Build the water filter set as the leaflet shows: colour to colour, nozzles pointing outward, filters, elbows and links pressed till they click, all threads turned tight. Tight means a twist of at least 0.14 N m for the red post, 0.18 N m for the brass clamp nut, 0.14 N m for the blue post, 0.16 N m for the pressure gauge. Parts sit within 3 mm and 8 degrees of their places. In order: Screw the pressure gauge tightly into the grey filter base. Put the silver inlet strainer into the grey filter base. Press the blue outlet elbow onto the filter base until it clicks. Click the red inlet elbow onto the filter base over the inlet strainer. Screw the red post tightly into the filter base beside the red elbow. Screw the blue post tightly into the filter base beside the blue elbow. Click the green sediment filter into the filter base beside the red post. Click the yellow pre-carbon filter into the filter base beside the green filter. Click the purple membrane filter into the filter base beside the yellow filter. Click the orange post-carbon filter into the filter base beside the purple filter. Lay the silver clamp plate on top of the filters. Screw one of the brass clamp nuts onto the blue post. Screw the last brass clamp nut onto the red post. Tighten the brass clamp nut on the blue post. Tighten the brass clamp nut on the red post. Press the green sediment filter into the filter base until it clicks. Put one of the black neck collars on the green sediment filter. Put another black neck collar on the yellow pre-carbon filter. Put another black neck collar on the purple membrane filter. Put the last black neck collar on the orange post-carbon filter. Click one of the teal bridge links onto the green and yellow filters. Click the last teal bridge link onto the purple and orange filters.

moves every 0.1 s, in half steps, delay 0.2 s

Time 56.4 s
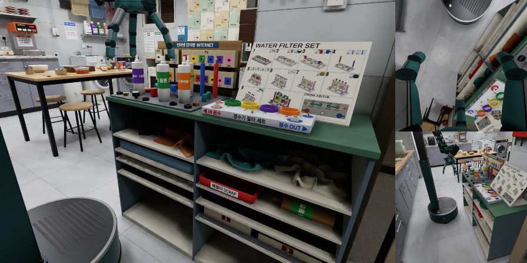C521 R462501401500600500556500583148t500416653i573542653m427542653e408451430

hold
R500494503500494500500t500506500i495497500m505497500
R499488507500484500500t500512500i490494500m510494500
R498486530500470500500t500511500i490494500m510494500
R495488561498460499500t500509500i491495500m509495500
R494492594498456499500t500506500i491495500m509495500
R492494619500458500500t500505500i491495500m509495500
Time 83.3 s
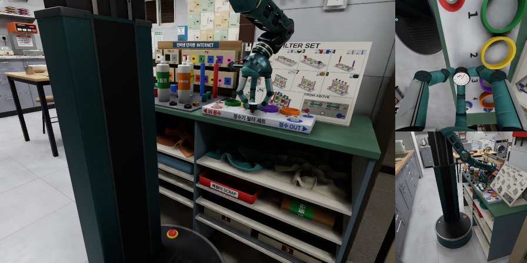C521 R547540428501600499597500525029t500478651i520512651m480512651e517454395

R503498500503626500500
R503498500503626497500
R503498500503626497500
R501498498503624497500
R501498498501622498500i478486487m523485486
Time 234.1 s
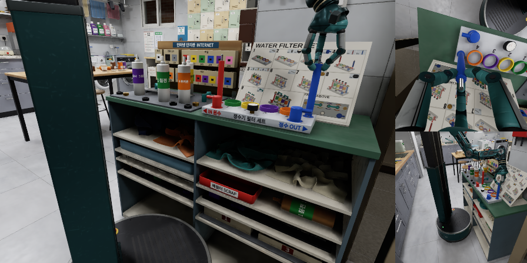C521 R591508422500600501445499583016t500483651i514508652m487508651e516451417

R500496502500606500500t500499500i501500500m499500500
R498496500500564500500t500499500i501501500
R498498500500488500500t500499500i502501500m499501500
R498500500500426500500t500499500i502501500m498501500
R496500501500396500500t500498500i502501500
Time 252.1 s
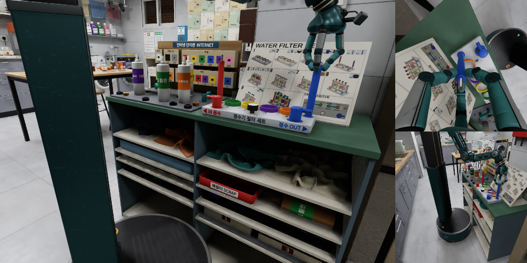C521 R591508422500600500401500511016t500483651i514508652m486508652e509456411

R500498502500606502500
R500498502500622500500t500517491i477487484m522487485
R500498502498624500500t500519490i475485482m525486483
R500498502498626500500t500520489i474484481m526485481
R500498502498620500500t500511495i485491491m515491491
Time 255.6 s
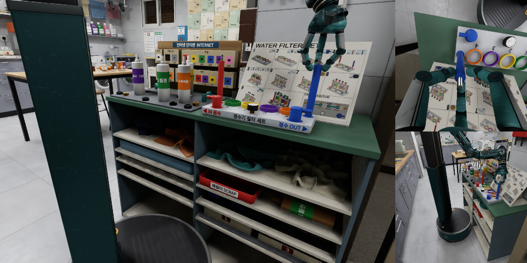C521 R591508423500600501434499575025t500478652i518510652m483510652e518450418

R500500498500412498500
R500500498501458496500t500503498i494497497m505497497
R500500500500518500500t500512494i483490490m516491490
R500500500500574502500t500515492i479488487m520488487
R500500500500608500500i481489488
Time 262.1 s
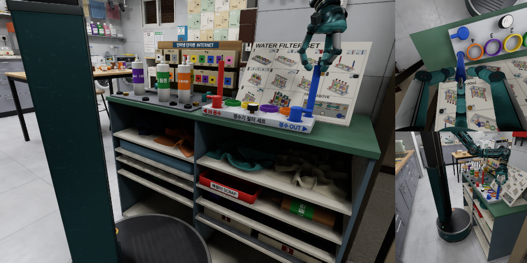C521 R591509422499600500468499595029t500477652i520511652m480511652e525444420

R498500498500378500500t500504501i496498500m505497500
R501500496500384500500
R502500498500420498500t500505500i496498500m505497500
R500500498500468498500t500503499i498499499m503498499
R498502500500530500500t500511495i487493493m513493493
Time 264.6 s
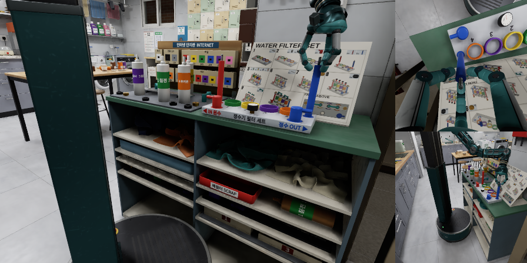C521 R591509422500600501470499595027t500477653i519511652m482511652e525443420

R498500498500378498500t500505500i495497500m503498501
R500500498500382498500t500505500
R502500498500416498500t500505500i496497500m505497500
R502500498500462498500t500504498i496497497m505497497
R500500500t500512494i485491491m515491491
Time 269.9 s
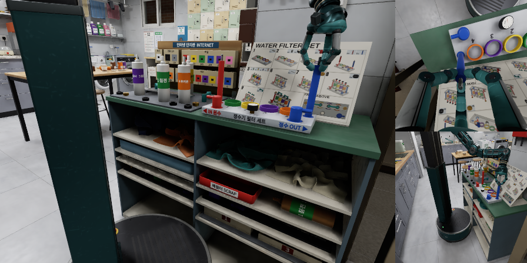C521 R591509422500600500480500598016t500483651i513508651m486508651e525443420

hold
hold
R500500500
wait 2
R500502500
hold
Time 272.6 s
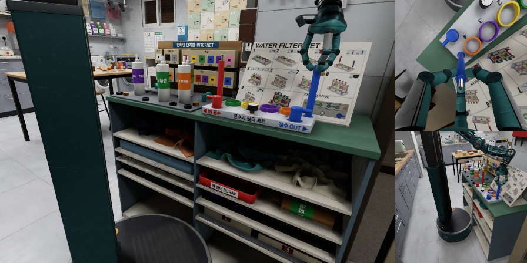C521 R591509422500600500527500596020t500482652i515509651m484509652e535432422

hold
R500498500500496500500t500499500i502501500m498501500
R500500500500470500500t500498501i502501501m498501501
R500500500500442500500t500501501i500500501m501500501
R498500500500426500500t500504501i498499501m503498501
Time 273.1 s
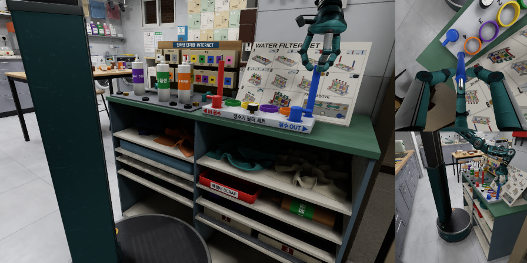C521 R591509422500600500524500597025t500479652i518510651m482510652e535432422

R498498500500428500500t500505500i497498500m504498500
R498500500500454500500t500505500i496498500m505497500
Rt500501500i496498500m505497500
Ri496498500m501500499
R500502500500504500500t500508496i493496496m509495495
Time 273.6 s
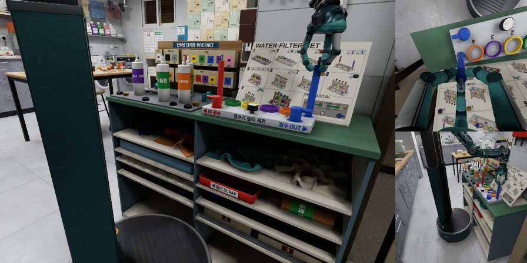C521 R591509422499600500473500596020t500482653i516509653m484509653e524444420

R500502500500518500500t500519490i480488487m522487486
R500502500500536500500t500523488i475486482m527484482
R500500500500544500500m526485482
R500500500500546500500t500524486i473484480m528483479
R500500500500548500500t500526484i471483477m531482475
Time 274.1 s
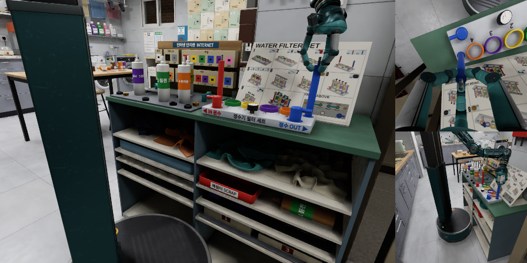C521 R591509422500600500489500599016t500484652i514508652m486508652e526442420

R500498500500546500500t500528482i468481473m534480472
R498498500500530500500
hold
Rt500527483
hold
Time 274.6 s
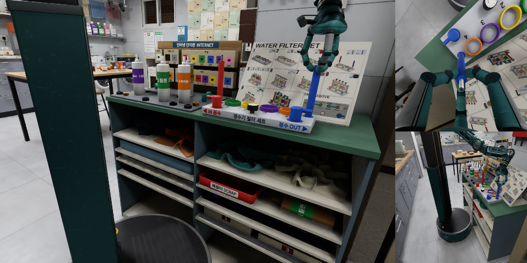C521 R591509422500600500521500598015t500485652i514508651m486508652e533434422

Rt500521488i474485482m527484481
R500498502t500508496i491494495m510494495
Rt500499500i501500500m500500501
Rt500499500m499500500
R500498500t500499500i501501500m499501500
R500482500500492500500t500499499i501501499m499501499
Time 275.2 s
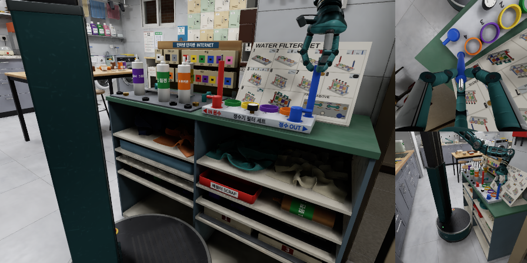C521 R591509422500600500522500598019t500482652i515509652m484509653e533434422

R500462502500482500500
R487444508500474500500t500493500i507504500m494503500
R469440518500468498500t500486500i512507501m489506500
R436460537500456498500t500483500i516509501m485509500
R407486555500446500500t500482500i516509500m484509500
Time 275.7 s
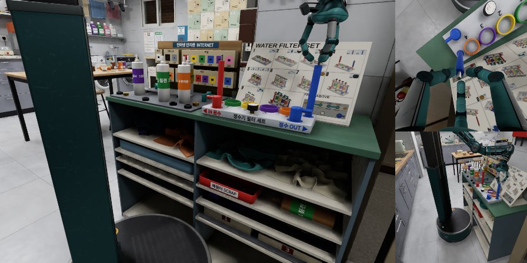C521 R590500423500600500508500600028t500477652i519511651m481511652e529439421

R391500562498440500500t500487500i512507500m488507500
R389502564498438500500
R389500562500438502500
R392498560500438502500m498501500
R392496558500438502500
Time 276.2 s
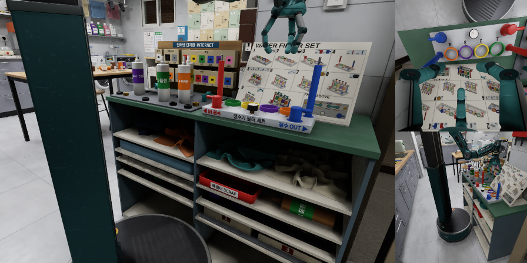C521 R565496437502600500459501591070t500456652i537522652m463521652e505456422

R390492558500438502500
R390490558502438502500
R390490558502438502500
R390490558500440502500
R390490556500440502500
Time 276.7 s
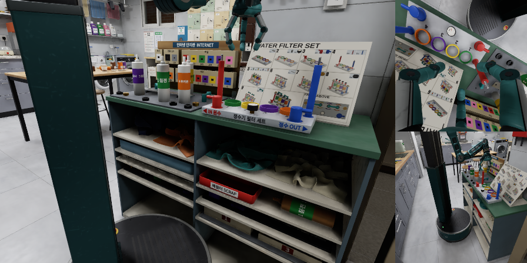C521 R536494453501600500417501555072t500456652i538522652m462522652e483464418

R390492558502442502500
R390494558502446502500
R390496558500448502500
R390500560500452502500
R389506562501456504500
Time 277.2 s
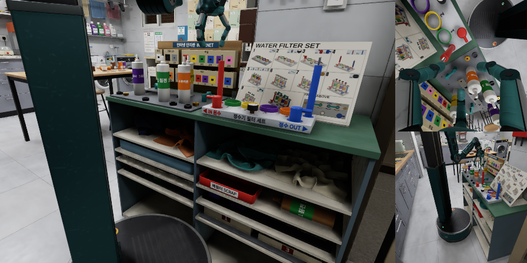C521 R507492467501600500400501506072t500456652i538522652m462522652e472466413

R391510562501460504500
R391514562502464502500
R393516563502470502500
R404518556502476502500
R420518546500482502500
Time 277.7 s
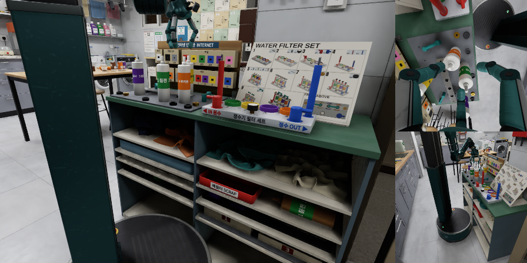C521 R479494483501600500405501468072t500456652i538522652m462522652e468465417

R444520534500488502500
R466518521502492502500
R484512510
hold
hold
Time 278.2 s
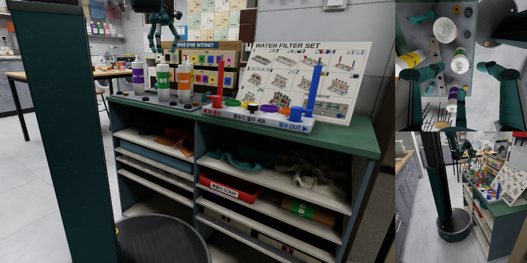C521 R463499492500600500410500456072t500456652i538522652m462522652e463464424

hold
hold
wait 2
R502516502
R503534505498500500500
R504546503
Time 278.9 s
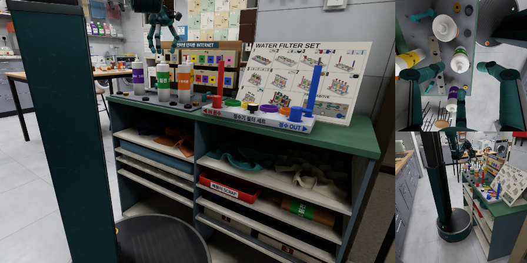C521 R463499492500600500410500456072t500456652i538522652m462522652e463464424

R502548502
R500546502
R500540502t500502500i498499500m502499500
R500530500t500504500i496498500m504498500
R500518498
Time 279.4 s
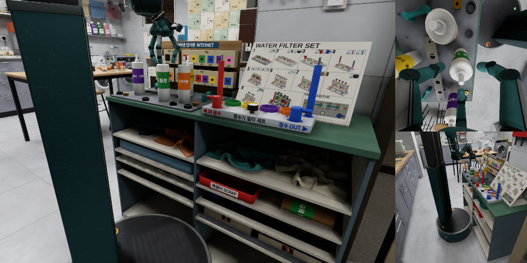C521 R463510493500600499410500456072t500456652i538522652m462522652e464464423

R500508498t500504500i496498500m504498500
Rt500504500i496498500m504498500
Rt500504500i496498500m504498500
Rt500504500i496498500m504498500
Rt500504500i496498500m504498500
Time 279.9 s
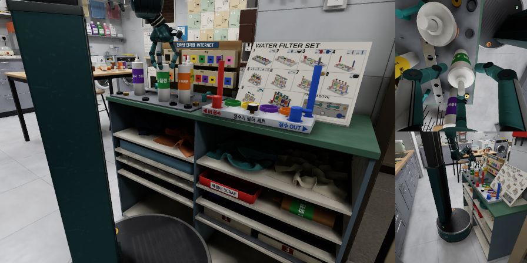C521 R463515493500600499410500456061t500461652i533519652m466519652e464464422

Rt500504500i496498500m504498500
Rt500504500i496498500m504498500
Rt500499500i501500500m504498500
Rt500507498i490494497m510494497
Rt500524491i471483485m529483485
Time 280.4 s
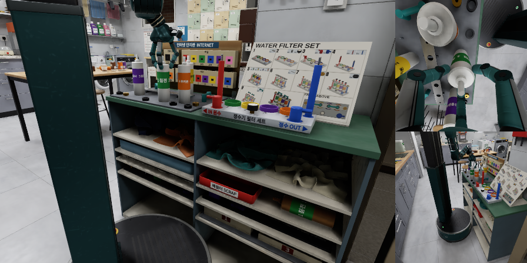C521 R463514493500600500410500456051t500466652i529517652m472516653e464464422

R500498500t500537480i456475468m543475468
R500484500t500540478i454473463m545474463
R502466502502500500500m545474463
R506444503512500500500t500538478
R517428505524500500500m545474464
R548424515530506501500
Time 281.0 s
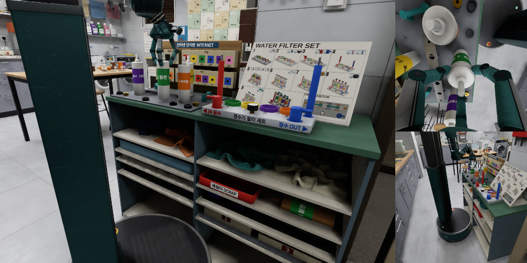C521 R463510493500600501410500456045t500469651i527516651m474515652e464464422

R582428531531514499500
R605440538521524497500
R614450538510534498500
R620460524504544501500
R623468505501552504500
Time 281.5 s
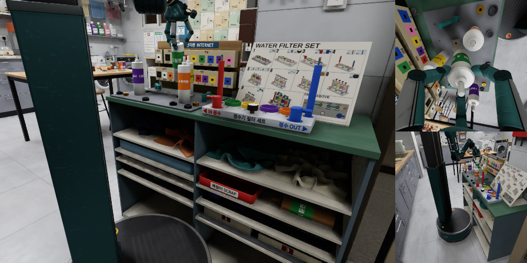C521 R482492500503597523405510469045t500469651i527516651m474515652e467465420

R621480474499560506500
R615488447497562506500
R603496425499558504500
R591498411500548500500
R577502396501536496500
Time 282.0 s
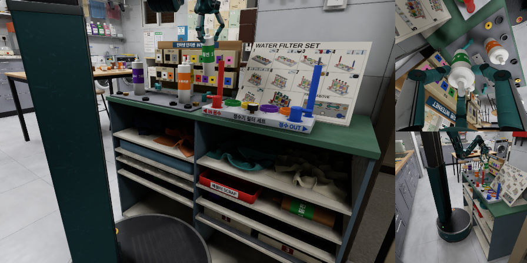C521 R513487495509598520402505518045t500469651i527516651m474515652e475462430

R566504389501524494500
R556512385494514499500
R549524392485510506500
R536544423477508517500
R520562459474510524500
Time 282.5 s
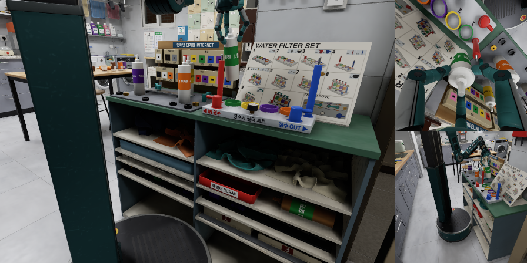C521 R532489467514598515410506542045t500469651i527516651m474515652e477465418

R510560487481508519500
R502546498491504509500
R500524500
hold
R498498500
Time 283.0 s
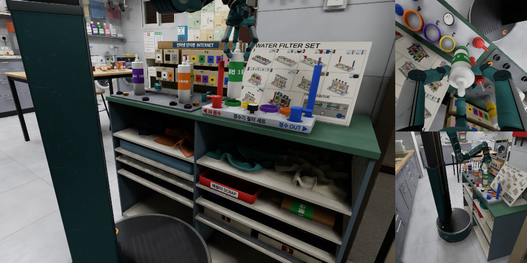C521 R535502459500600500412500547045t500469651i527516651m474515652e481464418

hold
hold
hold
hold
hold
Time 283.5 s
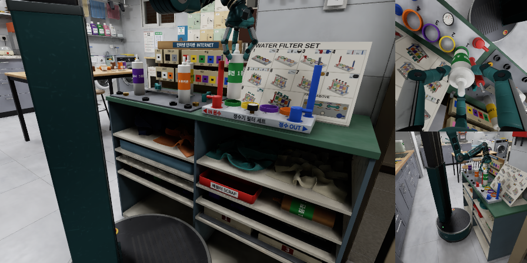C521 R535503459500600500412500547045t500469651i527516651m474515652e480464417

hold
hold
R500508498500500502500
R500516498
R499518496500500502500
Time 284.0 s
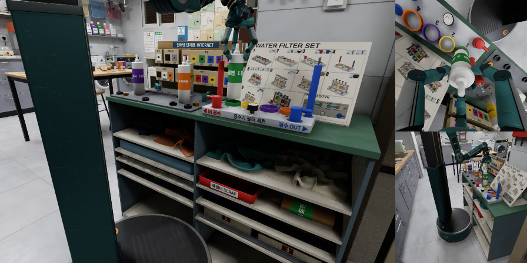C521 R535503458500600500412500547045t500469651i527516651m474515652e480464417

R498516498
R500518500
R500520500
R498520498
R498520498500500502500
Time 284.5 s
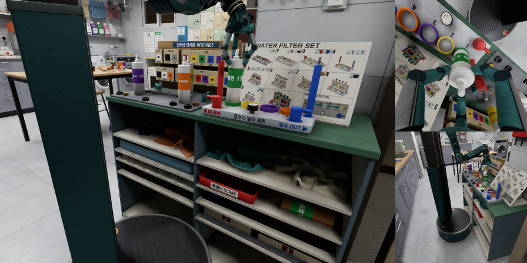C521 R535508458499600500412499547045t500469651i527516651m474515652e480465417

R496520497497500504500
R495524495
R495526495
R497528495
hold
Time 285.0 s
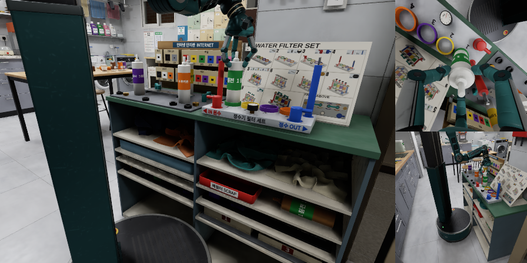C521 R535510458499600500412499547045t500469651i527515651m473515651e480465416

hold
R497518495
R498510498498500502500t500529486i463479477m537479477
R500504498t500511497i486492495m514492495
R500498498500500500500t500499500i500500501m500500501
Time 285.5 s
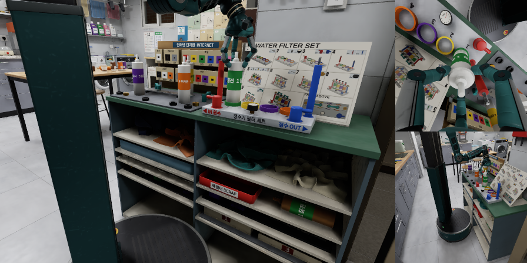C521 R535510458499600500412499547045t500469651i527515651m474515651e480465416

R500498498t500499500m499500500
R500496498t500499500i501500500m499500500
R500480498t500499499i501500499m499500499
R500458500
R500434502500498498500t500492501i507504500m493504500
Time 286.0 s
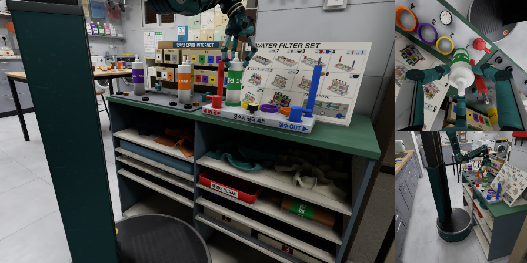C521 R535509458499600500412499547051t500466651i529517652m470517652e479465416

R494422511500494498500t500491502i509505501m491505501
R473444546500476500500
R451478584498458502500
R437500606498448500500t500498500
R435504609500446500500
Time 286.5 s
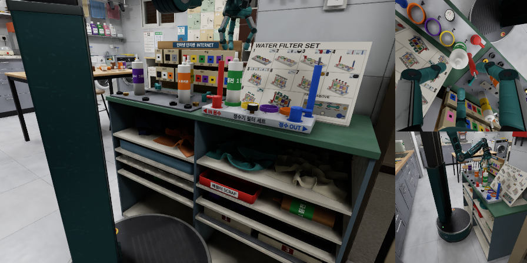C521 R531494464500600500407500537069t500457652i537521652m463522653e481464420

R435506607502450502500
R435506605502454502500
R436506603502458500500
R435504605502462500500
R437504606502466502500
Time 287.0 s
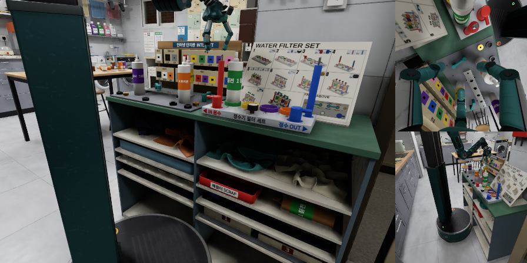C521 R514495492500600499400500492071t500456652i538522652m462522653e479461431

R437504606502468502500
R435506605502474500500
R438506604502478500500
R445506593502482500500
R456508576502488500500
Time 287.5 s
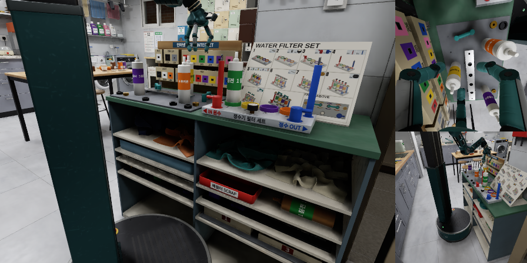C521 R498496520500600499407500465071t500456652i538522652m462522653e475453448

R470512554502492500500
R481514533
R492510515
hold
hold
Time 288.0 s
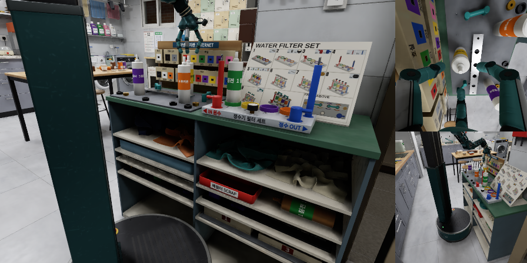C521 R488499535500600499410500456071t500456652i538522652m462522653e471443462

hold
hold
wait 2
R500516498
R500534498
R500546498
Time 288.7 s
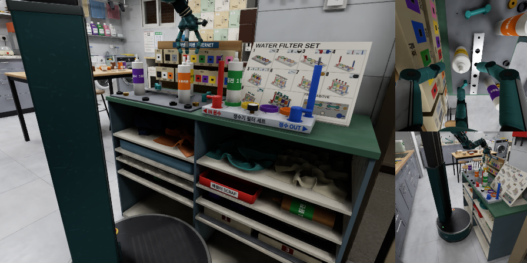C521 R488499536500600500410500456071t500456652i538522652m462522653e471443462

R500546500502500500500
R500544500
R500540500t500503500i498499500m503498500
R500530500t500505500i496498500m505497500
R500518500i496497500
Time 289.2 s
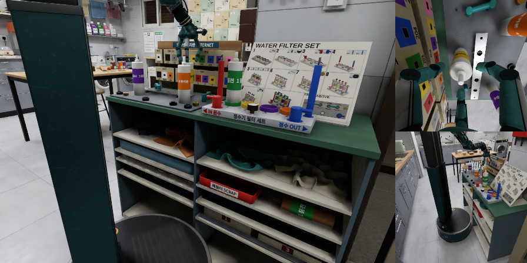C521 R488510535500600500410500456071t500456652i538522652m462522653e471443462

R500508500t500505500i496497500m505497500
Rt500505500i496497500m505497500
Rt500505500i496497500m505497500
Rt500505500i496497500m505497500
Rt500505500i496497500m505497500
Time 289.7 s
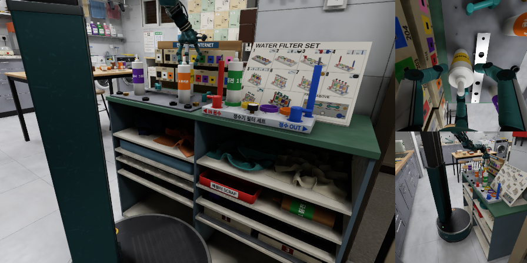C521 R488515535500600500410500456058t500463652i533519653m468518653e471442463

Rt500499500i496497500m505497500
Rt500507498i491495497m510494496
Rt500524490i472484485m529483484
Rt500538480i457475469m543475467
Rt500540476i454473462m546473461
Rt500539477i454473463m546474462
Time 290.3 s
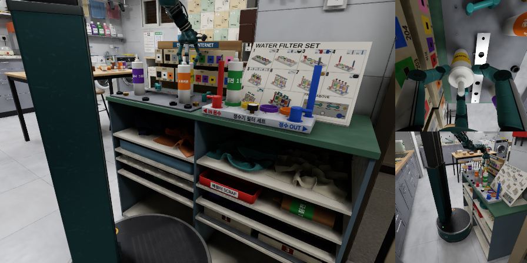C521 R488515535500600500410500456046t500468652i528516652m474515652e471442463

Rt500539478m545474463
R500496500
hold
R500496500
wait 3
R500484500
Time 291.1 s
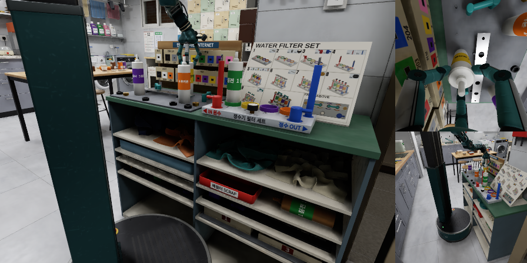C521 R488514535500600500410500456045t500469651i527516652m474515652e471442463

R503468496
R509454481508504499500
R519450458514508498500
R533456428512508498500
R549464406507506497500
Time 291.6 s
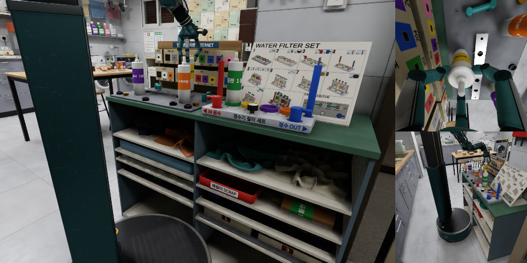C521 R489508533500600504409502458045t500469651i527516652m474515652e471445459

R564468399498506498500
R577466407496510499500
R587462418494516501500
R594460427494520501500
R601458436496524501500
